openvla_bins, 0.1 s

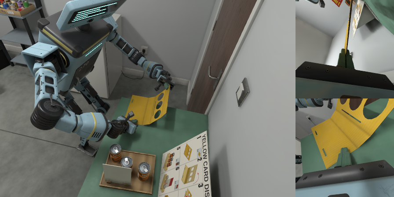R -73 135 1103, 43 -7 90, 82 44 -36, 0. L 125 -62 1154, 2 45 -90, 86 45 25, 1. Base. Camera 1723, 8 -70 -71

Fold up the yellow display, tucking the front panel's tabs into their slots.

128 128 128 128 128 128 5 122 124 126 125 138 118 0 128 128 128
